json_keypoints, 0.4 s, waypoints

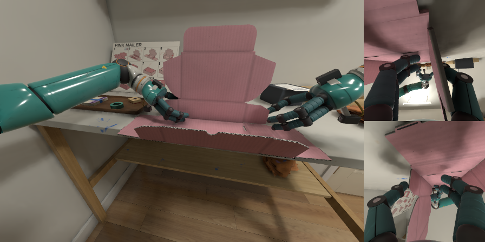R 533 -163 846, 16 75 -64, -98 21 0, 66, tips 0 -42 146, 12 41 146, -12 41 147. L 543 85 826, -3 -86 -52, 98 -12 13, 26, tips 0 26 146, 12 -16 145, -12 -19 146. Base. Head 12 28. Camera 190 19 987, 87 18 -47, 21 -98 0
{"right": {"points": [513.7, -253.2, 922.7, 575.5, -171.7, 846.5, 491.1, -153.5, 846.4], "thumb": [0.0, -42.4, 145.6], "index": [11.5, 41.2, 146.3], "middle": [-11.5, 40.8, 146.6]}, "left": {"points": [547.2, 188.2, 887.7, 565.9, 82.7, 828.9, 520.4, 88.2, 822.8], "thumb": [0.0, 25.9, 145.6], "index": [11.5, -16.1, 144.5], "middle": [-11.5, -18.8, 146.3]}, "base": [0.0, 0.0, 0.000], "head": [0.210, 0.487]}

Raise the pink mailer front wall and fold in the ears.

{"right": {"points": [472.4, -220.3, 922.5, 533.8, -138.4, 846.4, 449.1, -120.8, 846.1], "thumb": [0.0, -42.5, 145.6], "index": [11.5, 41.3, 146.2], "middle": [-11.5, 41.1, 146.7]}, "left": {"points": [547.0, 188.5, 879.2, 565.3, 83.9, 818.9, 520.7, 89.3, 813.1], "thumb": [0.0, 23.6, 144.6], "index": [11.5, -19.2, 146.6], "middle": [-11.5, -18.4, 146.1]}, "base": [0.1, -0.1, 0.000]}
